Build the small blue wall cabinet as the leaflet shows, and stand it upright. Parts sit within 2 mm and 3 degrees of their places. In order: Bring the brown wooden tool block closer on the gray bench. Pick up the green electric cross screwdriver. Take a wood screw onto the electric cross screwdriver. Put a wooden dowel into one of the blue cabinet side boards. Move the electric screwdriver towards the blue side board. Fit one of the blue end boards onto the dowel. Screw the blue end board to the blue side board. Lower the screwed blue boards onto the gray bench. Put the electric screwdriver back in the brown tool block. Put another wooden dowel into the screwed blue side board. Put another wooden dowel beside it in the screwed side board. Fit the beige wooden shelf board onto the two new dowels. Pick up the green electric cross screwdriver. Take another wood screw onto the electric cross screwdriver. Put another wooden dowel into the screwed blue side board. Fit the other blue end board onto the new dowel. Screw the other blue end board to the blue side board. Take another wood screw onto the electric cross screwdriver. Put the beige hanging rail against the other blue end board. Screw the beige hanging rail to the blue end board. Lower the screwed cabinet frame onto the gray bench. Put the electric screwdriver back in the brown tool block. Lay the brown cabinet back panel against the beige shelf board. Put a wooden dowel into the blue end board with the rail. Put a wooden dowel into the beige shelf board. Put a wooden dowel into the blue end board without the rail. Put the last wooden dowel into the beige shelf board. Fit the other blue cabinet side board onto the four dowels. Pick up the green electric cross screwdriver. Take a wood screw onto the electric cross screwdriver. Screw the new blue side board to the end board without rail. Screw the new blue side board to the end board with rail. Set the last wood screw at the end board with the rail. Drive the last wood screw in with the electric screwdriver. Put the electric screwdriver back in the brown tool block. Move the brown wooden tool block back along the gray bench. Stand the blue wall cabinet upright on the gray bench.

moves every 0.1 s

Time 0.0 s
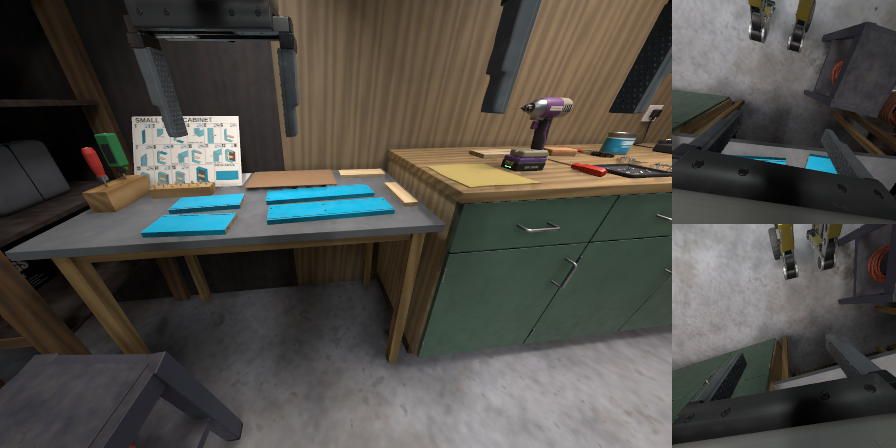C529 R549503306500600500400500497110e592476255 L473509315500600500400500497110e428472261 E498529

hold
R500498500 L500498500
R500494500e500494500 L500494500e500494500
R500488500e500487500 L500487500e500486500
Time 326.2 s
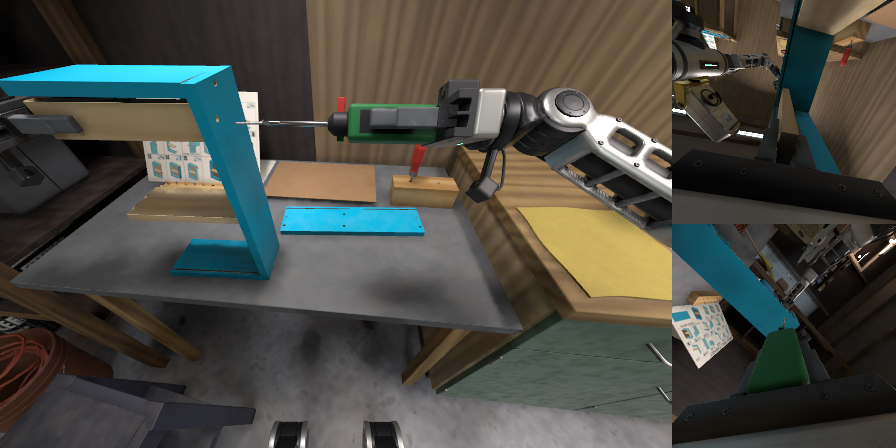C544 R510527325400501504495450414042e614550275 L414529329600500495505499600016e376534262 E500544

L502498499
L504496499
L505495499501500500500
L504496499
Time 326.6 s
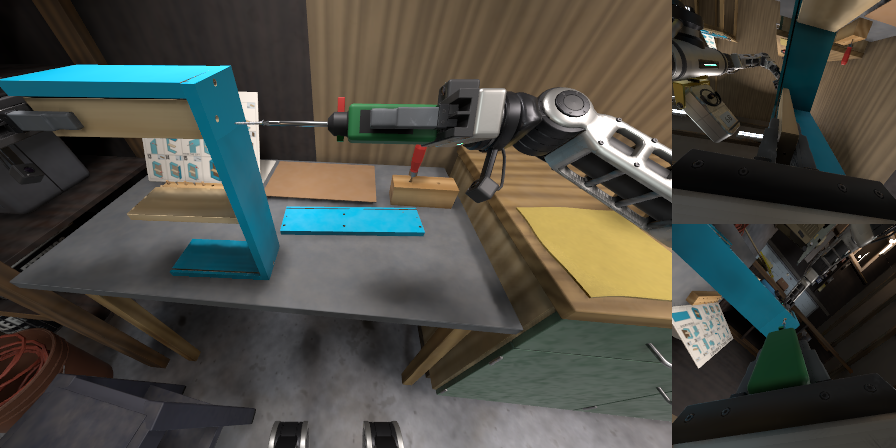C544 R510527325400501504495450414042e614550275 L415527329600500495505499600016e376534262 E500544

L503497499
hold
hold
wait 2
R492497500500500501500
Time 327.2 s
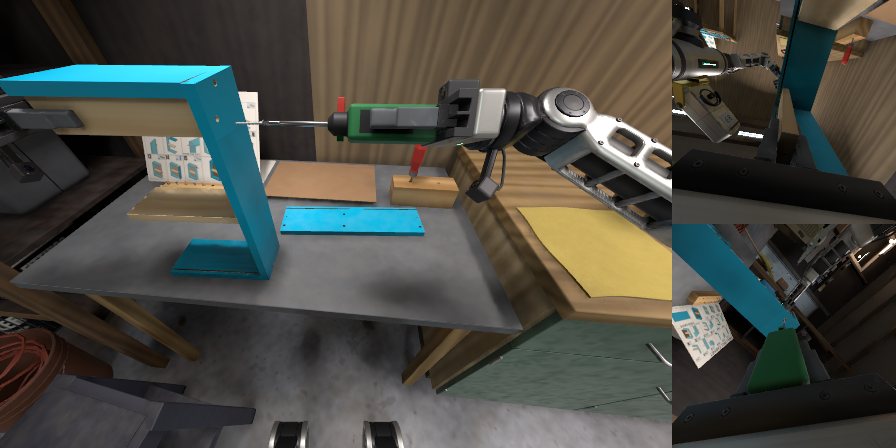C544 R510527325400501504495450414042e614550275 L416527329600500495505498600016e376533261 E500544

R485496501e489508511
R488497501
R496499500500500501500
R499499500
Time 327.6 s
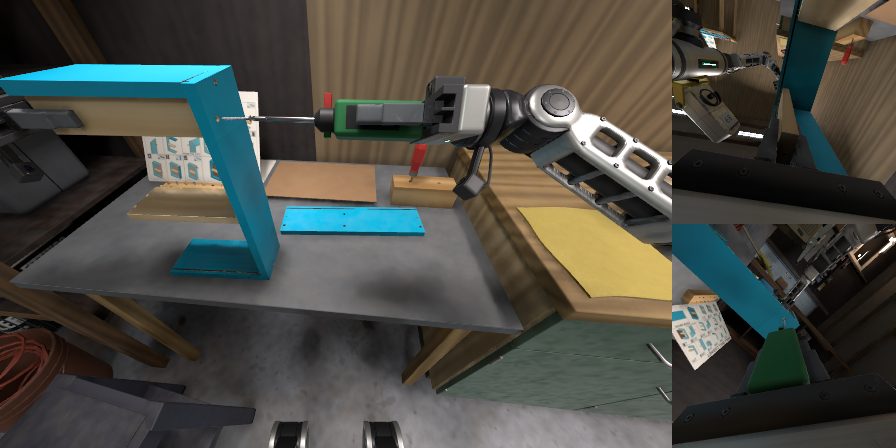C544 R506526325400500504496450414042e611552278 L416527329600500495505498600016e376533261 E500544

R497499500
R493499500
R491500500
R491500500
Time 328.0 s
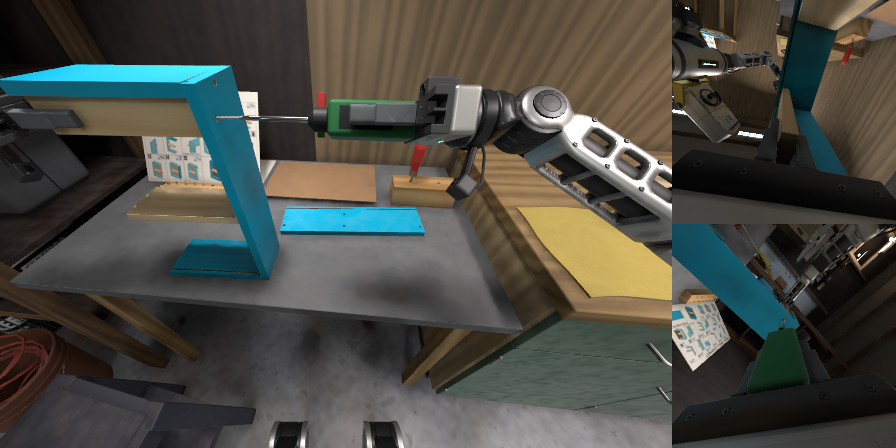C544 R504526325400500504496450414042e610552279 L416527329600500495505498600016e376533261 E500544

R492499500
R493499500
R495499500
hold
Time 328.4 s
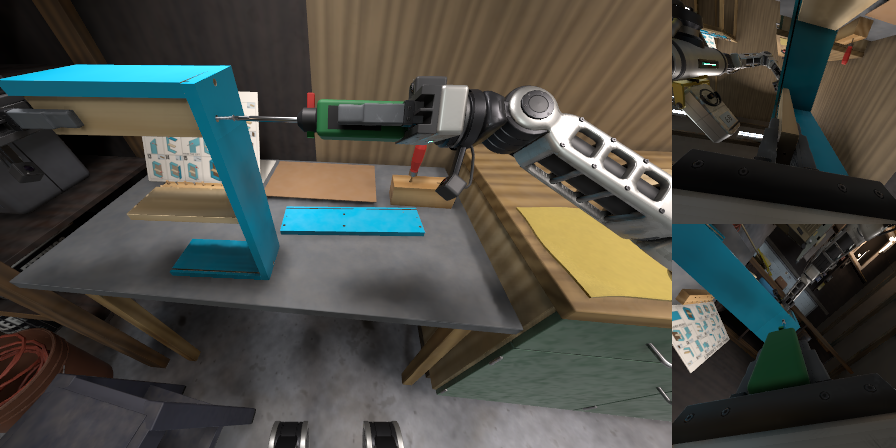C544 R500526325400500504496450414042e608552281 L416527329600500495505498600016e376533261 E500544

hold
hold
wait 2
R499499500
R497499500
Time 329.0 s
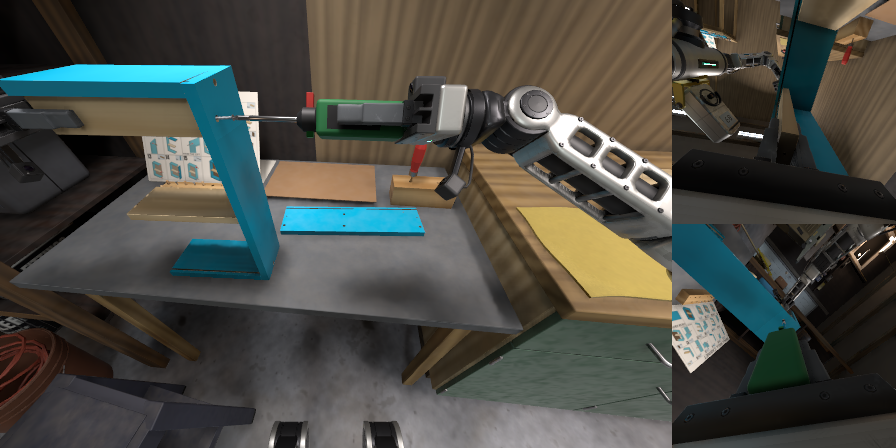C544 R500526325400500504496450414042e608552281 L416527329600500495505498600016e376533261 E500544

R496499500
R495500500
hold
hold
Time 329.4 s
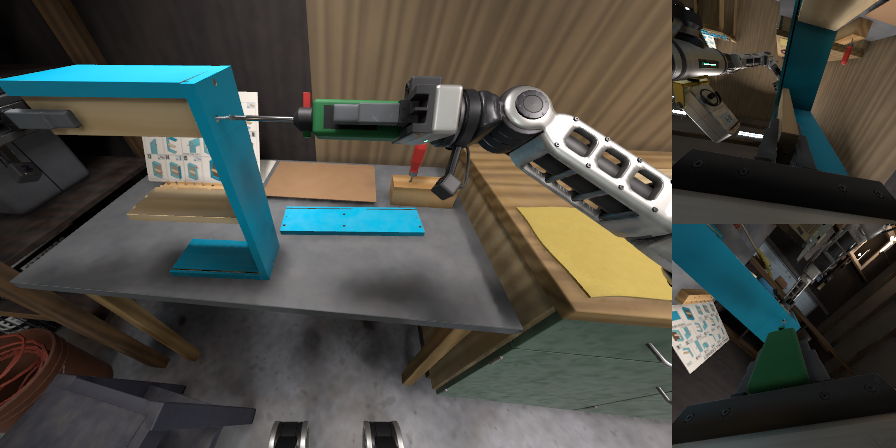C544 R499526326400500504496450414042e607552282 L415527329600500495505498600016e376533261 E500544

R497499499
hold
hold
R497499499
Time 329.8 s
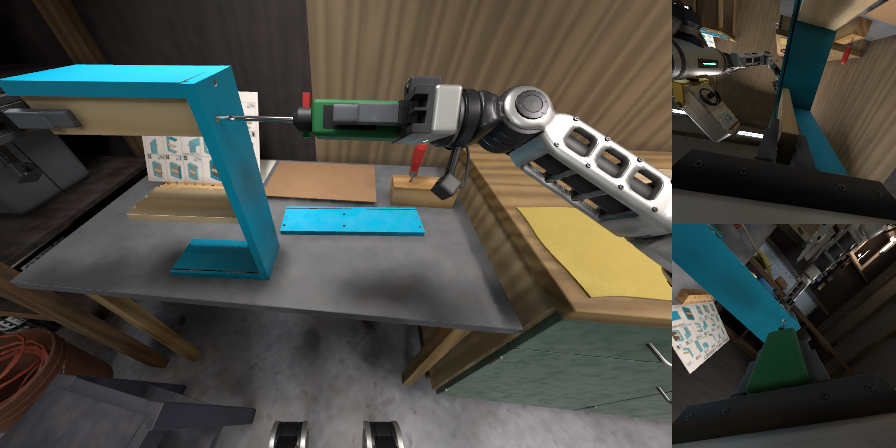C544 R499526325400500504496450414042e607552282 L415527329600500495505499600016e376533261 E500544

hold
hold
hold
R496499500
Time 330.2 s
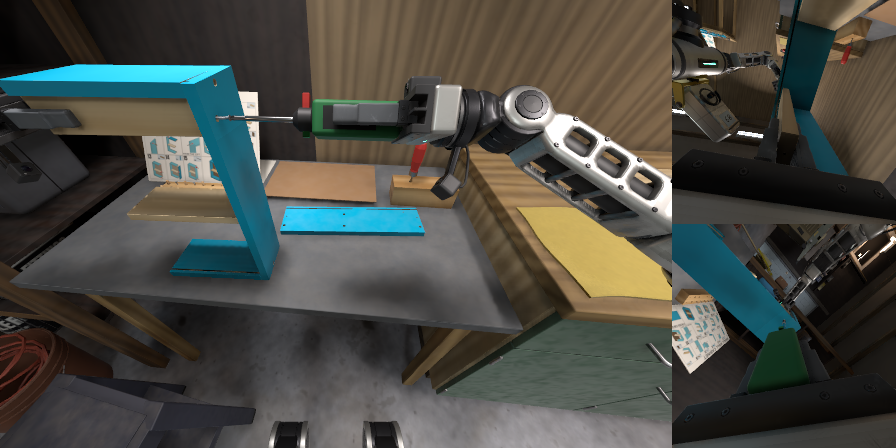C544 R499526325400500504496450414042e607552282 L415527329600500495505499600016e376533261 E500544

L505500500
R495499499 L507500499
R494499499 L508500499
L509500500
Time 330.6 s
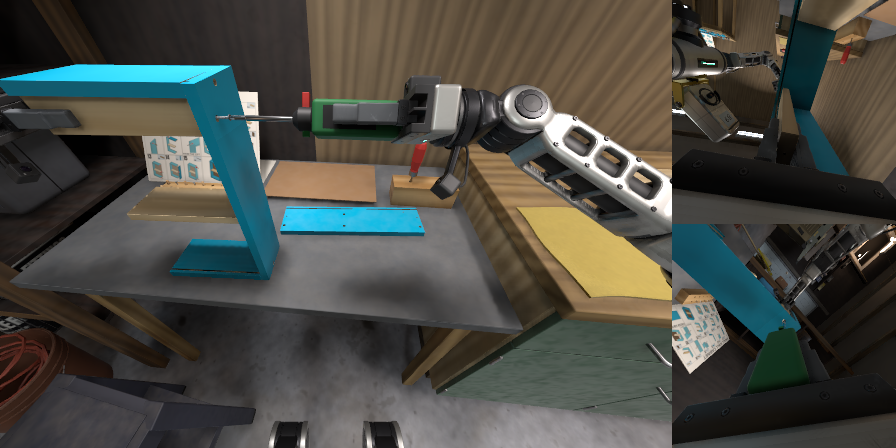C544 R499526326400500504496450413042e607552282 L415527329600500496504499600016e376533261 E500544

R493500499 L510500500
hold
hold
hold
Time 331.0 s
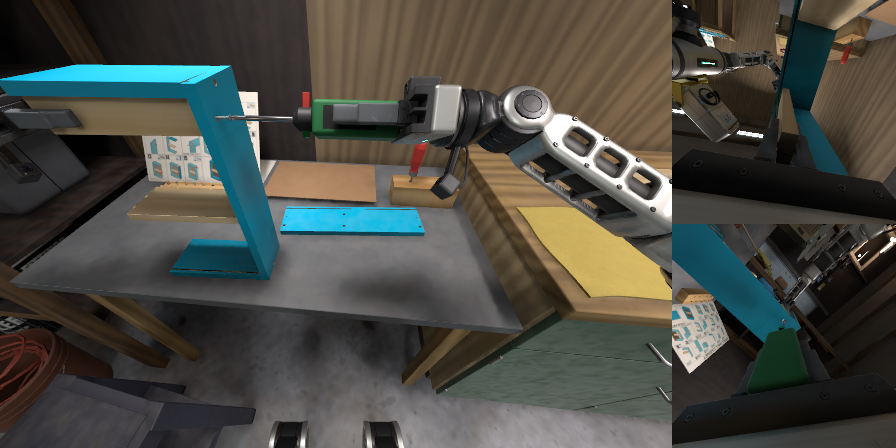C544 R499526326400500504496450413042e607552282 L415527329600500496504499600016e376533261 E500544

hold
hold
R493499499
R492499499
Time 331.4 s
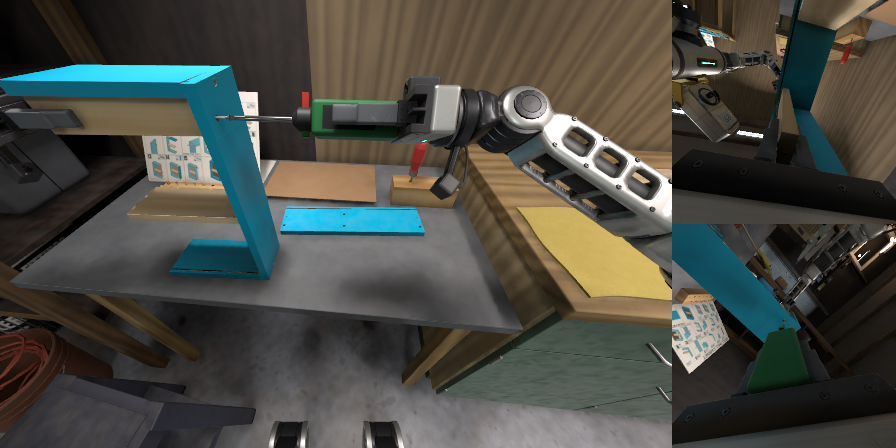C544 R499526326400500504496450413042e607552282 L415527329600500496504499600016e376533261 E500544

R490499499
R490500499
R490500499 L509500500501502500500
R490500499
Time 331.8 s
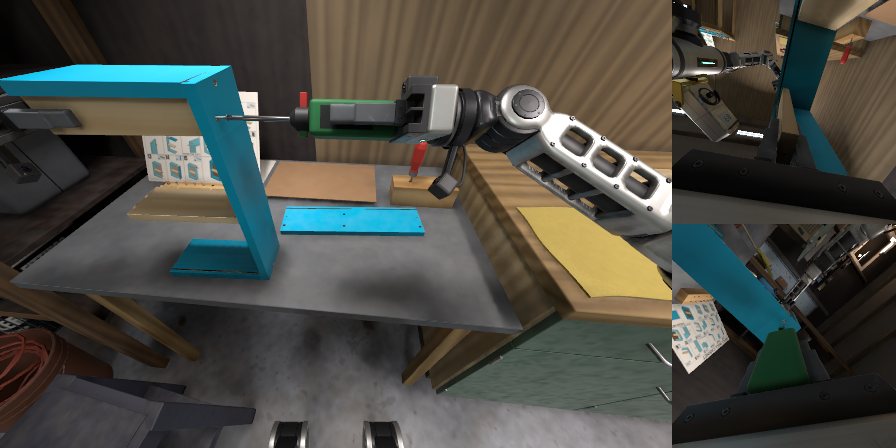C544 R498526326400500504496450413042e607552283 L415527329600500496504499600016e376534261 E500544

hold
R490499499 L510500499
R490499499
hold
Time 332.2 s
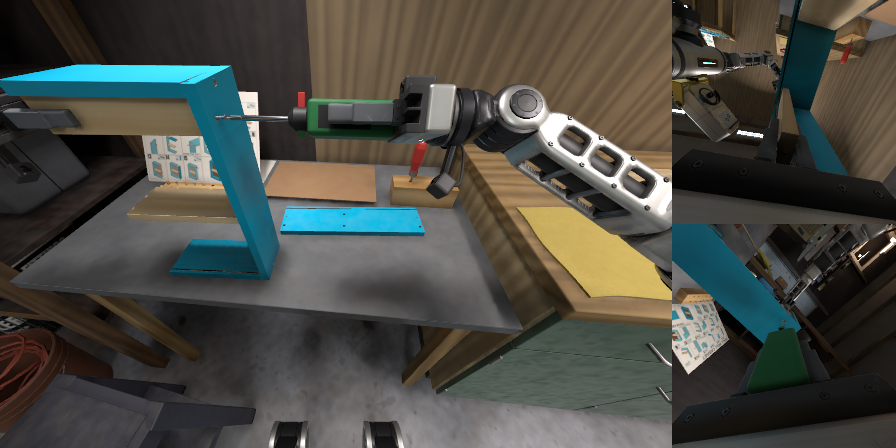C544 R498526326400500504496450413042e606552283 L415526329600500496504499600016e376533261 E500544

R490500499
R490500499
R490500499
R490500499
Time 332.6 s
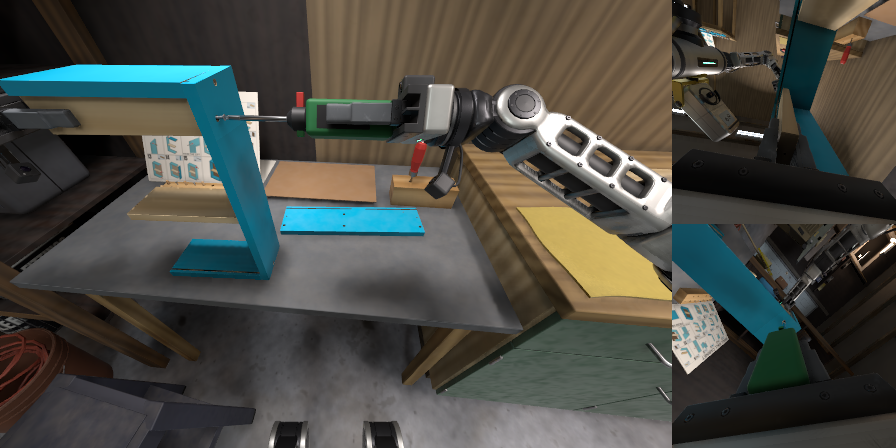C544 R497526326400500504496451413042e606552283 L415527329600500496504499600016e376533261 E500544

R490500499
R490500499
R490499499
R490499499
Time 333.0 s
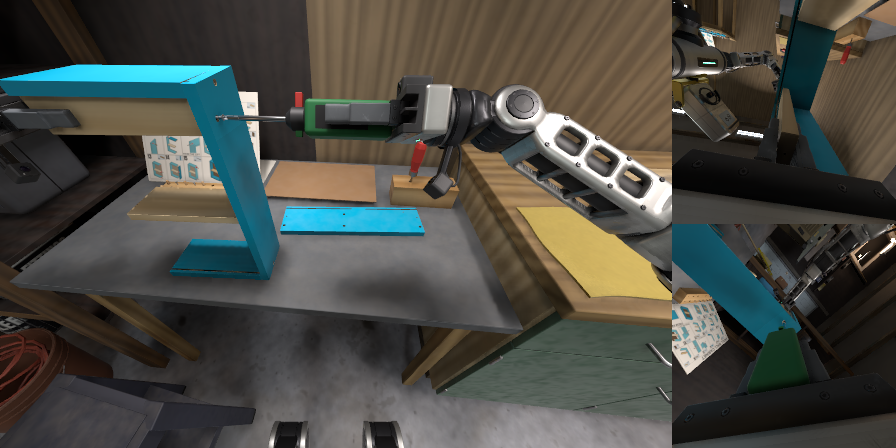C544 R497526326400500504496451413042e606552284 L415527329600500496504499600016e376534261 E500544

R489500499
hold
hold
R490500499
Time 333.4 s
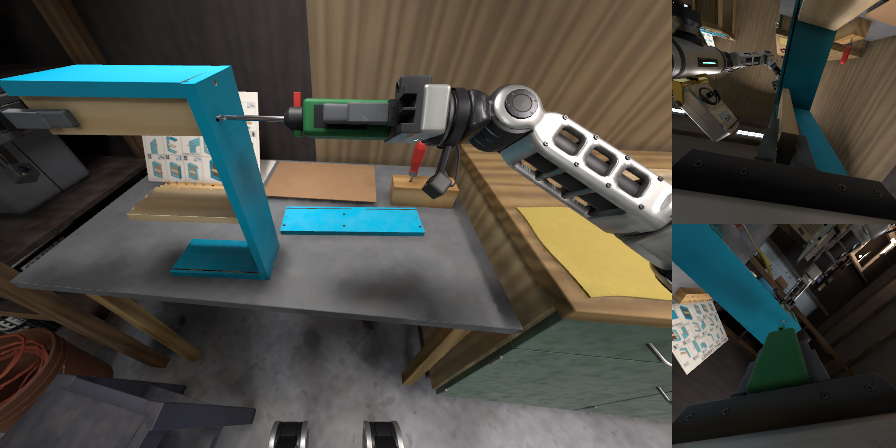C544 R496526326400500504496451413042e606552284 L415527329600500496504499600016e376533261 E500544

hold
hold
hold
hold
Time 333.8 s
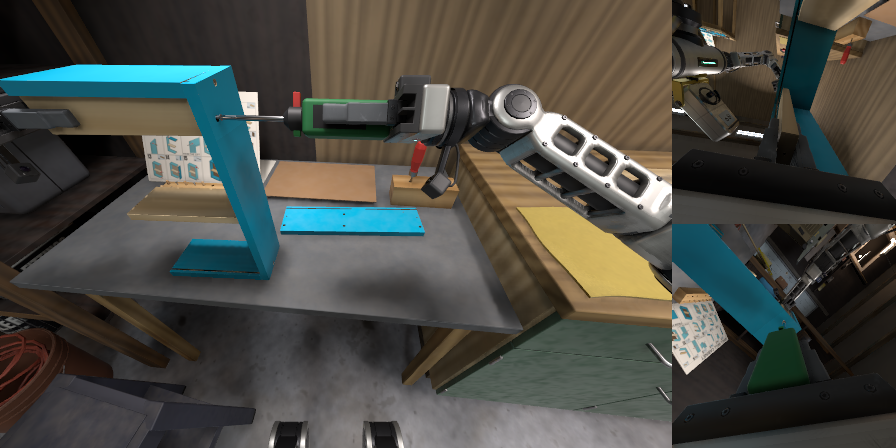C544 R496526326400500504496451413042e605552284 L415527329600500496504499600016e376534261 E500544

R490500499
hold
R489500499
hold
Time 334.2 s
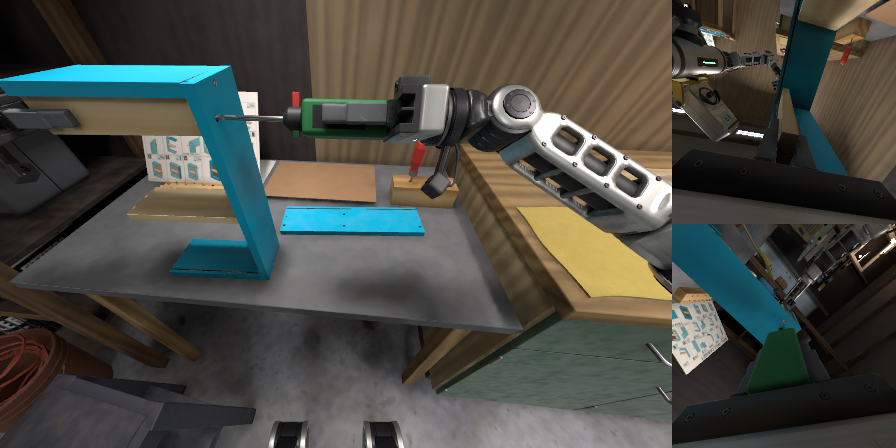C544 R496526326400500504496451413042e605552284 L415527329600500496504499600016e376534261 E500544

hold
hold
R489500499
hold
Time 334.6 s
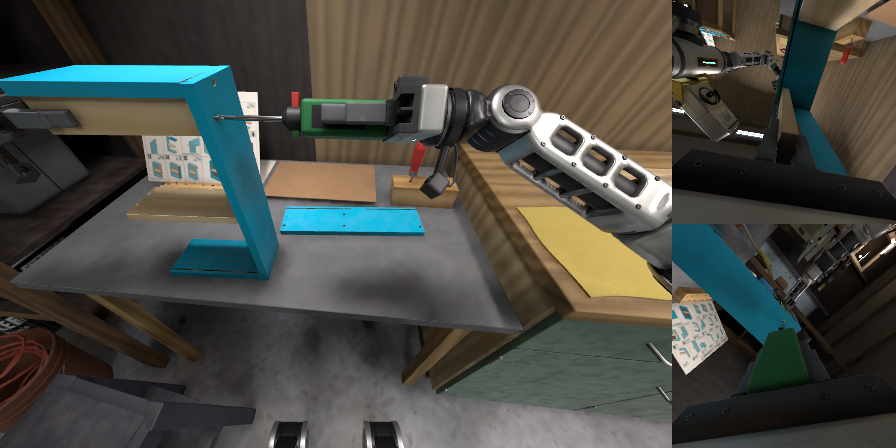C544 R495526326400500504496451413042e605552284 L415527329600500496504499600016e376533261 E500544

hold
R489500499
hold
hold
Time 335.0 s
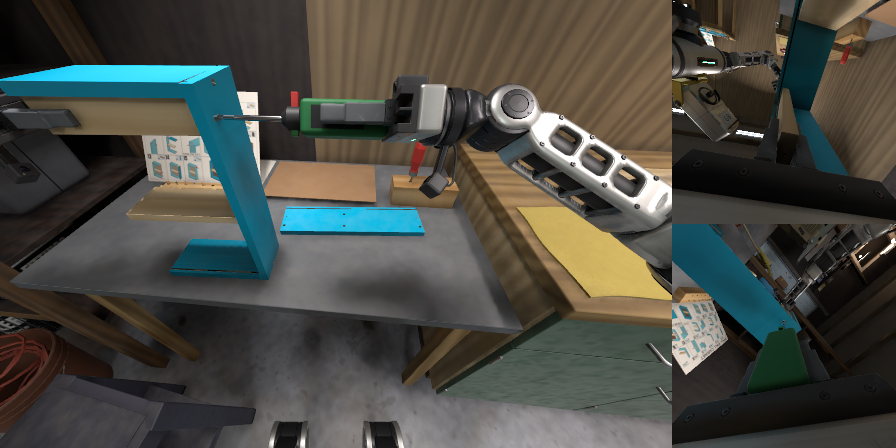C544 R495526326400500504496451413042e605552285 L415526329600500496504499600016e376533261 E500544

hold
hold
R489500499
hold
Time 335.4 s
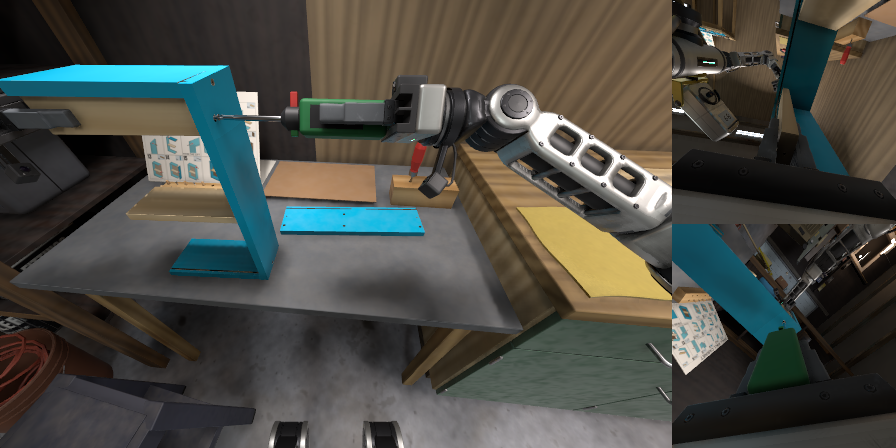C544 R495526326400500504496451413042e605552285 L415527329600500496504500600016e376533261 E500544

R489500499
hold
R488500499
hold
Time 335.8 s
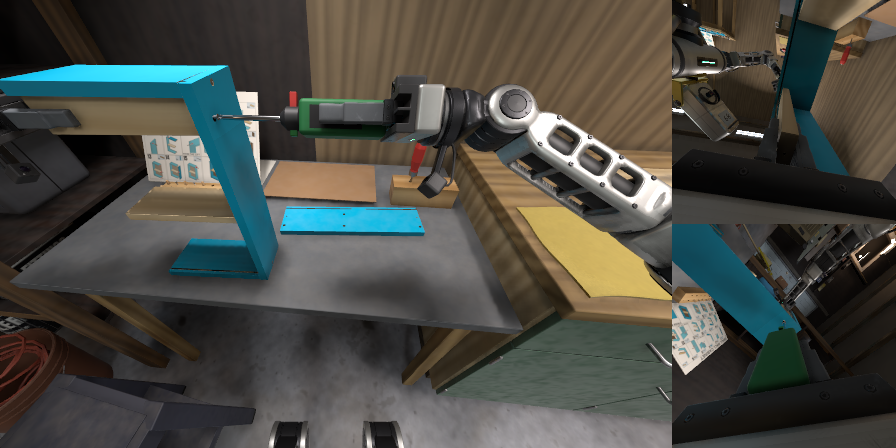C544 R495526326400500504496451413042e605552285 L415527329600500496504500600016e376534261 E500544

hold
hold
hold
hold
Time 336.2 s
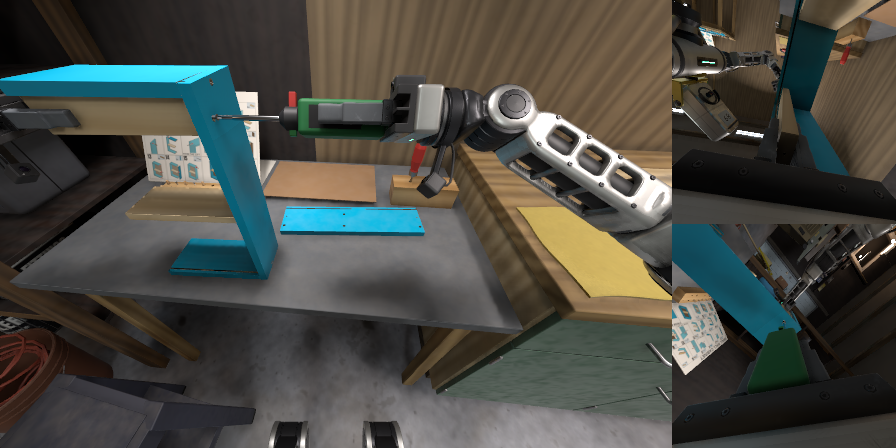C544 R495526326400500504496452413042e604552285 L415526329600500496504500600016e376533261 E500544

hold
R489500499
hold
R489499499
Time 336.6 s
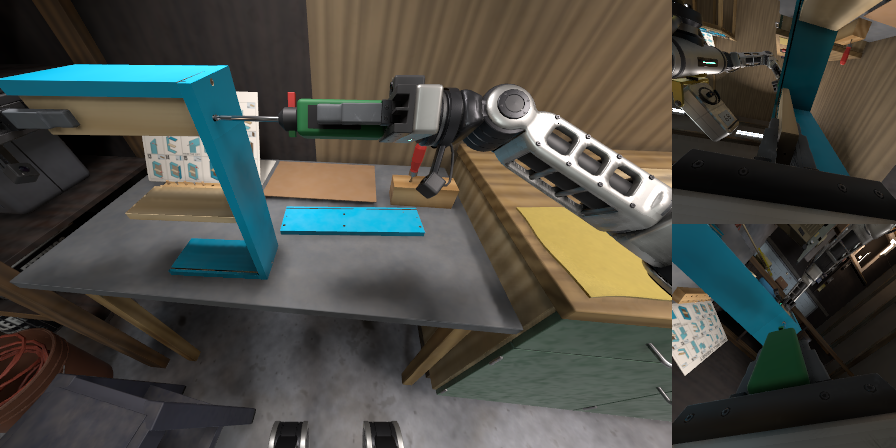C544 R494526326400501504496451413042e604552285 L415527329600500496504500600016e376533261 E500544

R489499499
hold
hold
hold
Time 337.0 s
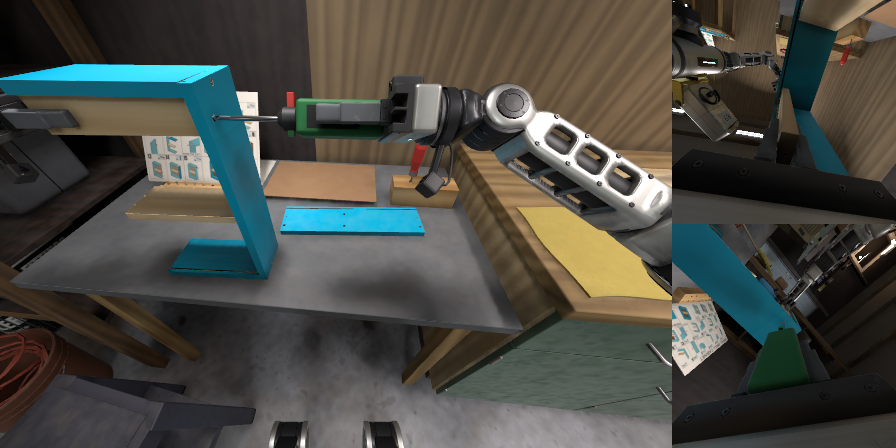C544 R494526326400501504496451413042e604552285 L414527329600500496504500600016e376533261 E500544

hold
R489500499
hold
R488499499
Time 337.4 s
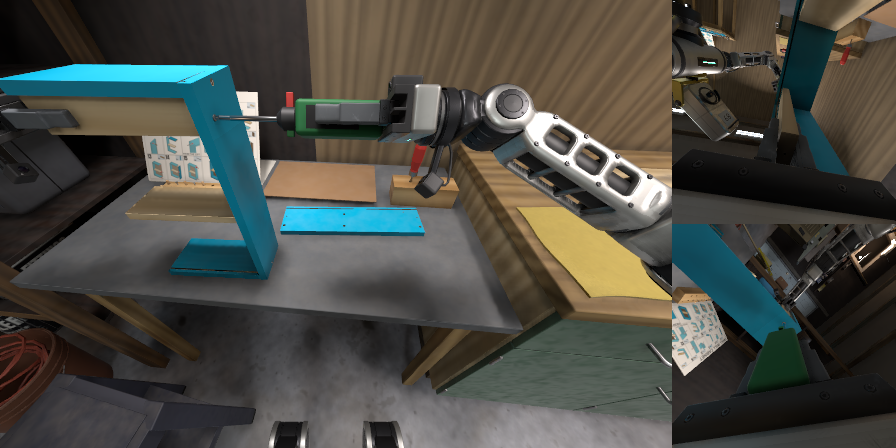C544 R494526326400501504496451413042e604552285 L414527329600500496504500600016e376533261 E500544

hold
R488499499
hold
R488500498
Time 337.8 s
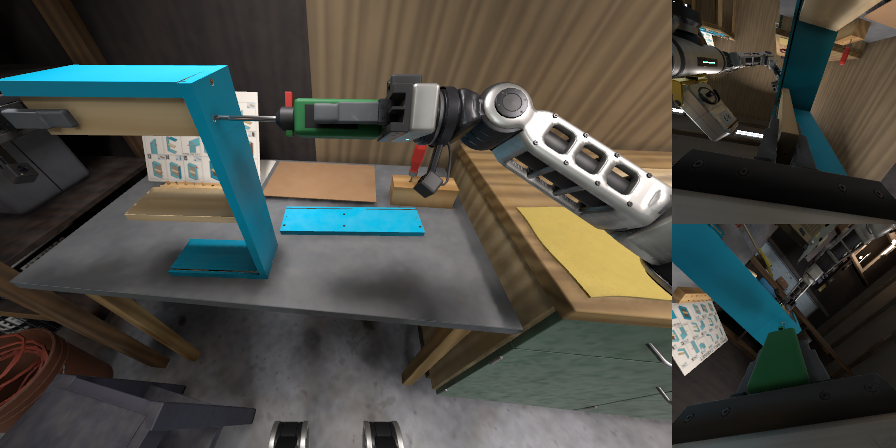C544 R493526326400501504496452413042e604552286 L414527329600500496504500600016e376533261 E500544

R488500498
hold
hold
R488499499
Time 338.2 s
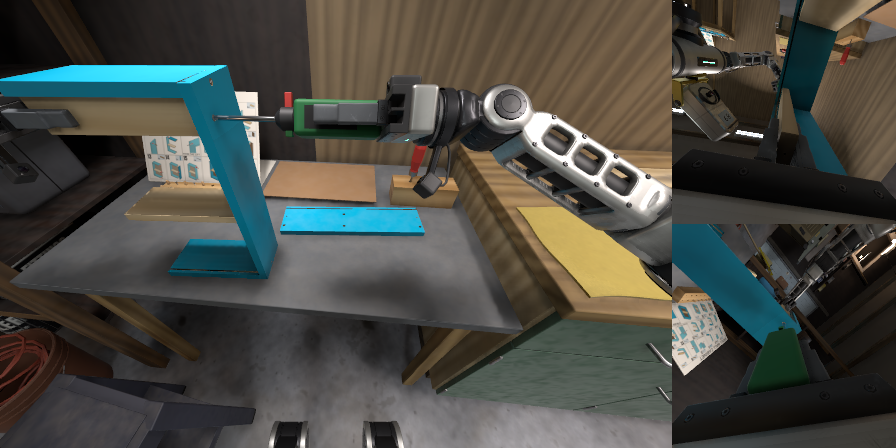C544 R493526326400501504496452413042e604552286 L414527329600500496504500600016e376533261 E500544

R487499499
hold
hold
hold
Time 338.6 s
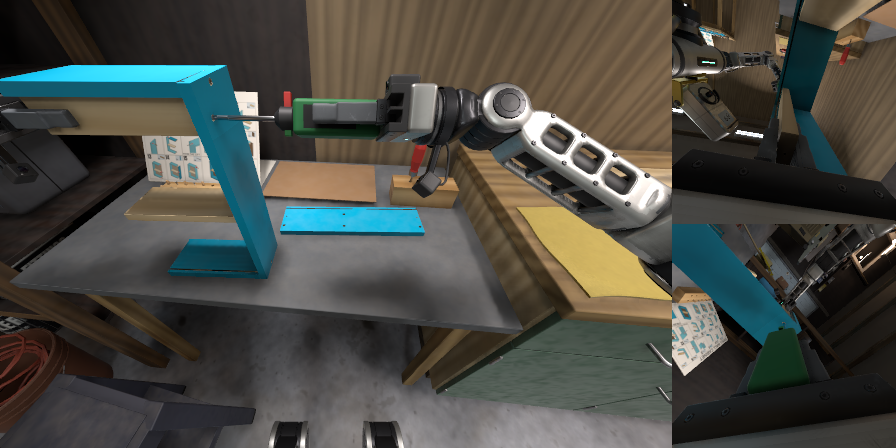C544 R493526326400501504496452413042e604552286 L414527329600500496504500600016e376533261 E500544

hold
R487500498
hold
hold
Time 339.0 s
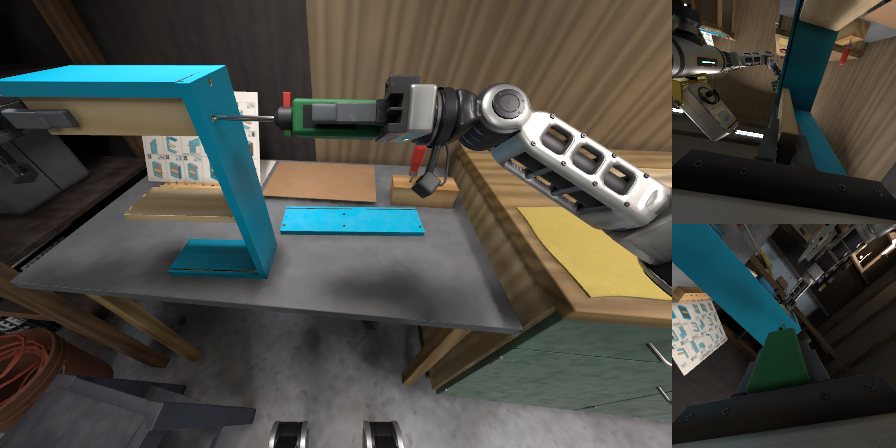C544 R493526326400501504496452413042e603552286 L414527329600500496504500600016e376533261 E500544

hold
hold
hold
hold
hold
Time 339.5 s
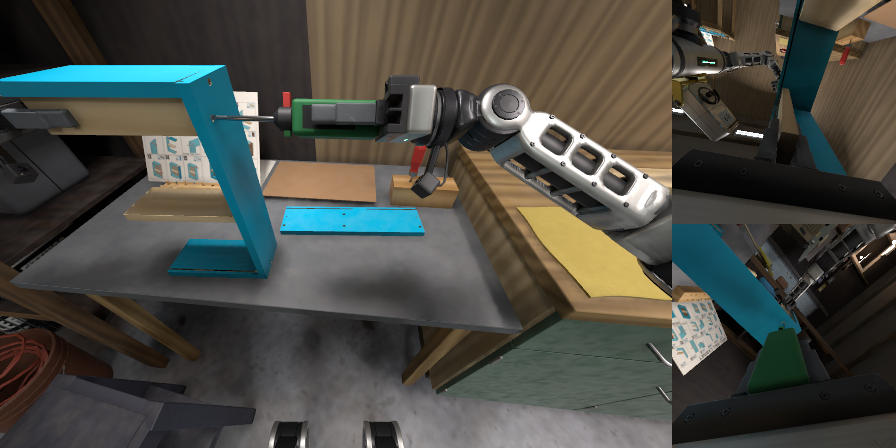C544 R493526326400501504496452412042e603552286 L414527329600500496504500600016e376533261 E500544

R487499498
hold
hold
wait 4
R490500498 L510500499
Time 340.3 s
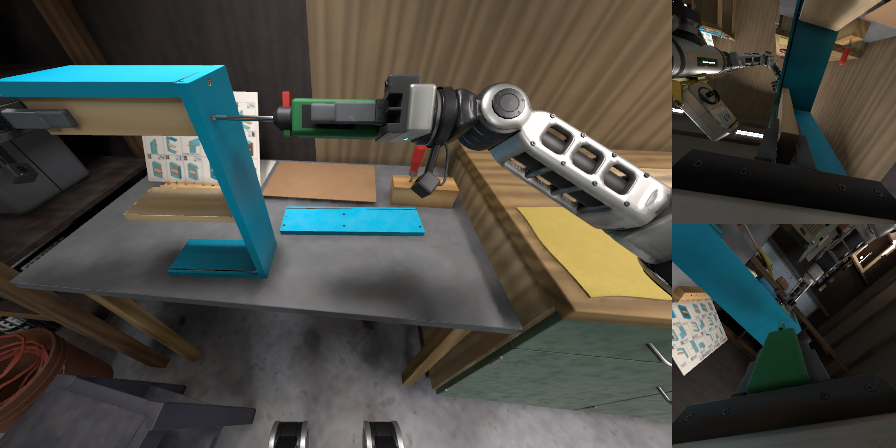C544 R493526326400501504496452412042e603551286 L414527329600500496504500600016e376533261 E500544

R493500498 L507500499
R498500498
R506499498
R517499498
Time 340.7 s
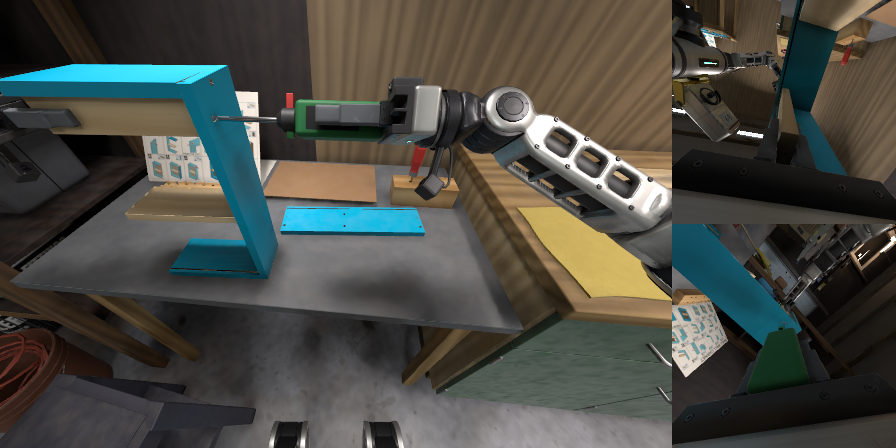C544 R495526325400500504496450414042e604552285 L415527329600500494506499600016e376533262 E500544

R526499499
R526499498 L501500500
R519499498
R510499499
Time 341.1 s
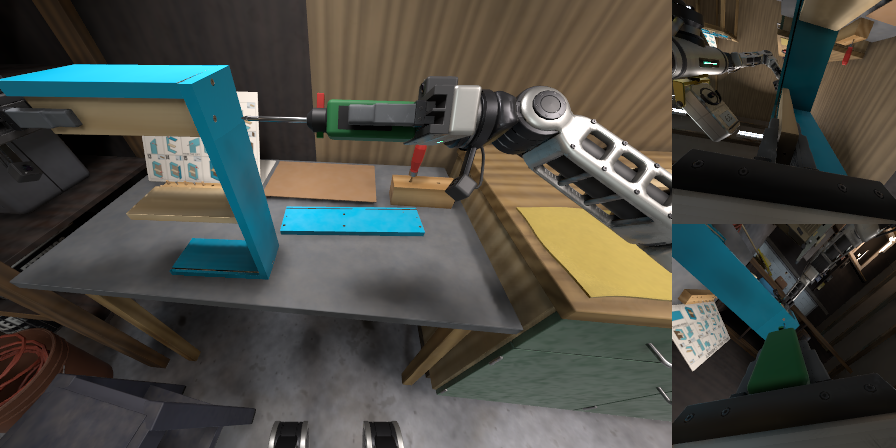C544 R504526325400500504496450414042e609553279 L415526329600500494506499600016e376533262 E500544

hold
R501500500
hold
hold
R500499500
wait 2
R510500507499502493500 L510496499502500502500
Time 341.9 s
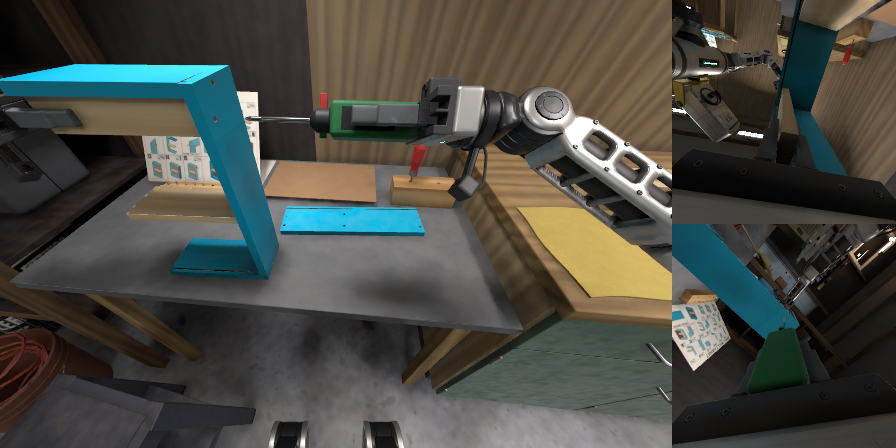C544 R504526325400500504496450414042e610554279 L415526329600500494506499600016e376533262 E500544

R523502516499505484500e511471498 L521492498502500505500
R538508526498509476500e515459495 L535487497502500510500
R550515531496512470500 L543485497502501512500
R559521532493514468500 L547485497502501514500
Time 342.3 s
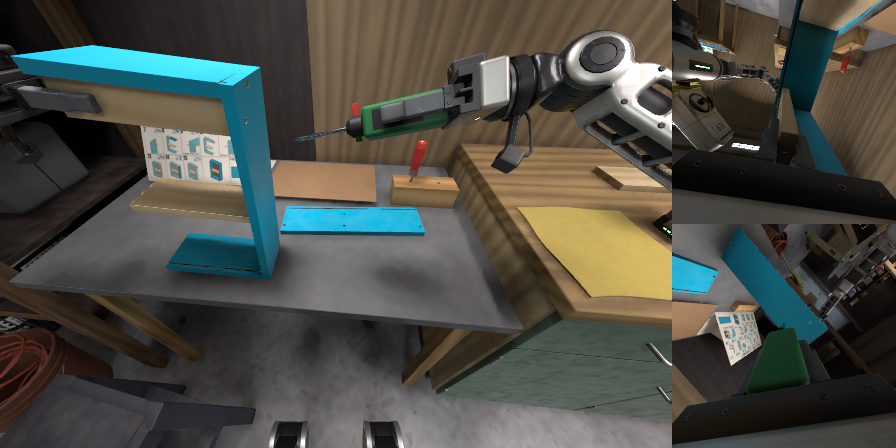C544 R519530335407533515470452417042e615539277 L428521329599513495505500600016e376530261 E500544

R563524528492516469500 L548488497502501514500
R567525519491516469500 L549490496502501514500
R569521510490516469500 L549493496502501514500e508484514
R569513500490516469500 L549496496502501514500
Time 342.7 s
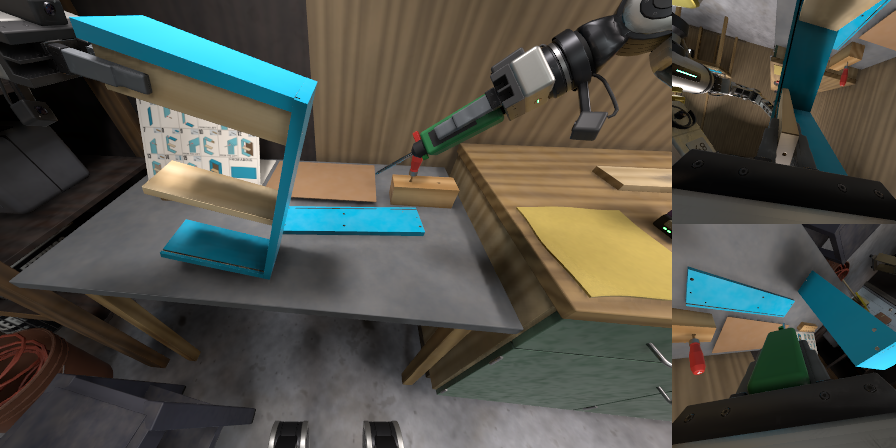C544 R547540344437573526433465434042e618530274 L449517327594534495505500600016e378525265 E500544

R567505491490516470500 L548498496502501513500
R554498486492514475500 L547499496502501513500
R538494485494510482500e502485494 L542498497502501513500
R519495490496505490500e501492497 L519496498502501510500
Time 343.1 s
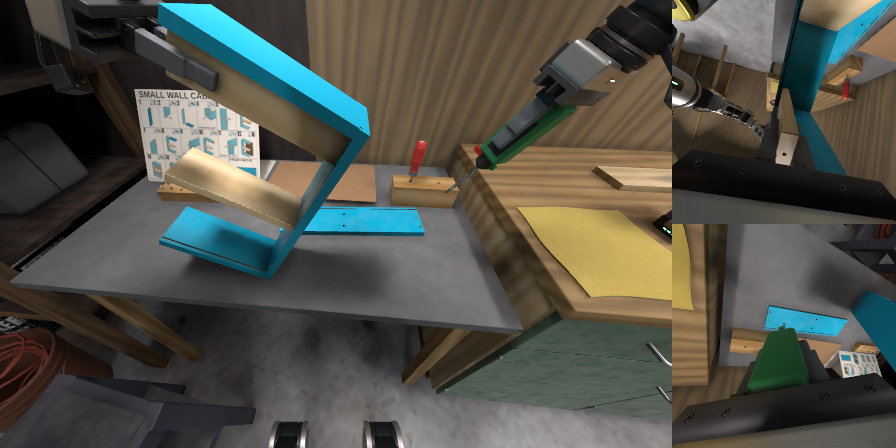C544 R570541339472593526413487453042e619523270 L468516326585552495506500600016e384518274 E500544

R505497496e500496499 L492493500502501508500
Re499498501 L468491503502500505500
L455494503503499503500
R500499499 L449497502503499502500
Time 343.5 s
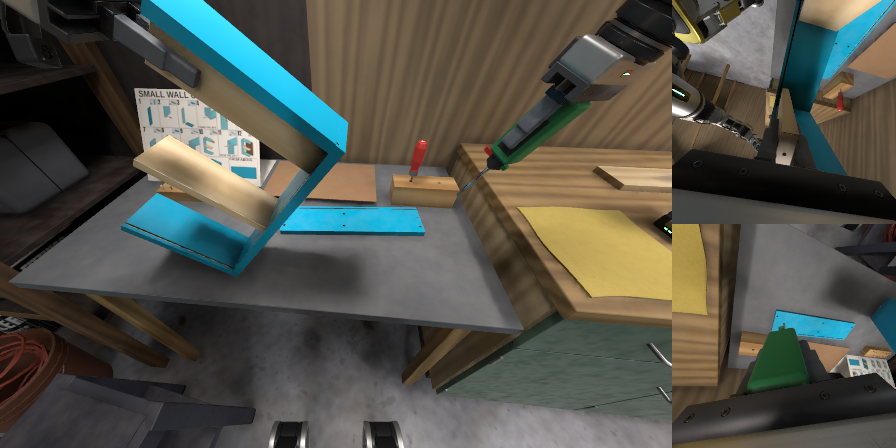C544 R572540338475594524412489455042e619522270 L459516327578562495507500600016e384515273 E500544

L448499502502499502500
L448500503502500503500
L449500503502500503500
L449500503502499503500
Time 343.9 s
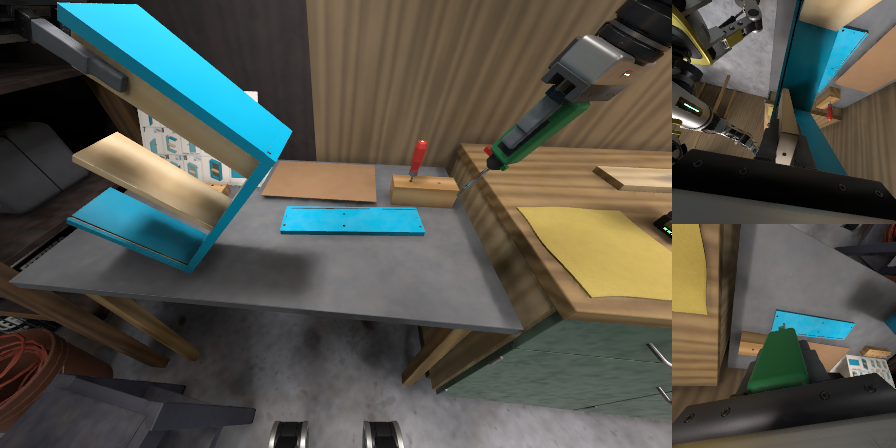C544 R572540338475594525412489455042e619522270 L439517328575566495507500600016e382516269 E500544

L453501502502499504500
L472506501502500506500
L495512500502500508500
L520517498502500509500e498498496
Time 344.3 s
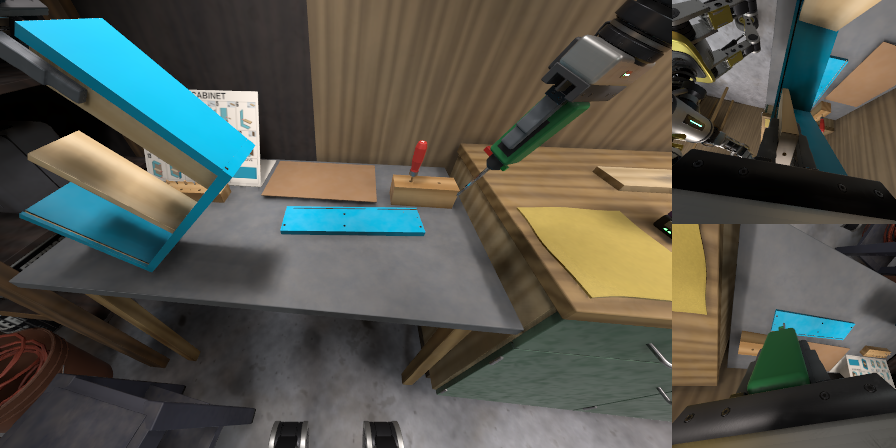C544 R572540338475594524412489454042e619522270 L424521329567574496506500600016e381517268 E500544

L535521497502500511500
L541524497502500513500
L540526498501501513500
L539528498501501513500
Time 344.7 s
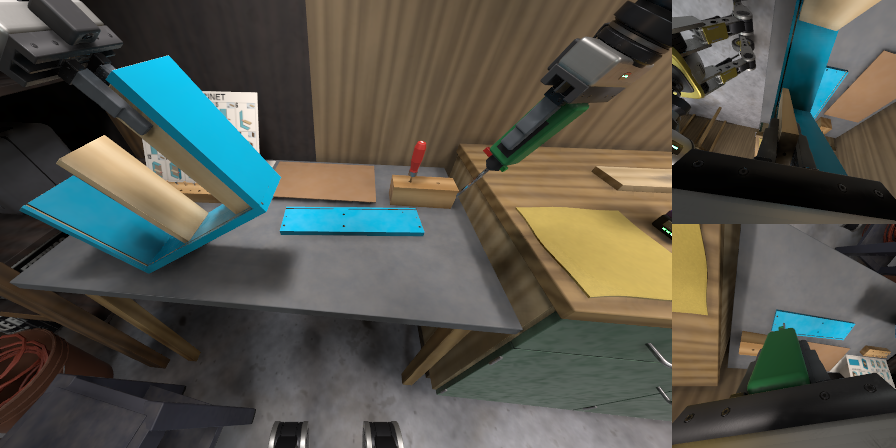C544 R572540338475594525412489454042e619522270 L438530328554584497506499600016e382515271 E500544

L539528498502501512500
L539530498502500512500
L537531498502500511500
L535533498502501511500
